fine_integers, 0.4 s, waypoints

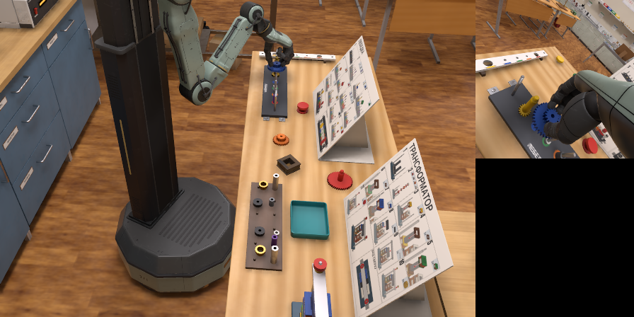R 268 401 109, 0 0 -100, 71 71 0, 26, tips 19 32 148, 31 78 150, 8 78 150, -13 52 67. Base. Camera 905 -1143 1053, -35 66 -66, 88 48 2
26825,40111,10871,-12057,-28998,65,2644,1890,3225,14843,3055,7779,15026,759,7779,14959,-1350,5207,6745,0,0,0

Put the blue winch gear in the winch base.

26839,40135,9905,-12058,-28995,38,1144,2016,4742,14450,2909,6840,14781,757,7145,14729,-1349,5216,6748,0,-1,0
